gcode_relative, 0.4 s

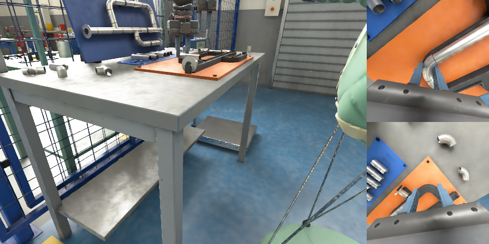R 799 -396 942, 0 0 -100, -33 -94 0, 45. L 702 -98 843, 0 0 -100, -59 -81 0, 26. Camera 182 568 943, 55 -72 -43, -79 -61 1

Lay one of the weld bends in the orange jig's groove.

T1 G91 G1 X0.0 Y-0.4 Z-0.1
T2 G91 G1 X-0.3 Y-0.1 Z-0.1 A0.0 B0.0 C0.0 S40.9
